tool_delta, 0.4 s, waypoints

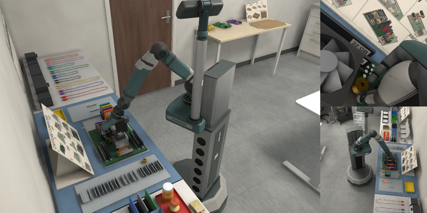R -310 1012 1148, 1 100 0, -93 1 -37, 13, tips 17 24 126, 16 61 125, 7 43 74. Base. Camera 1064, 0 57 82, 100 1 0

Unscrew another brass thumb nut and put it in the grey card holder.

R510485500500500500491t498508498i500501500m500500500 B500500500
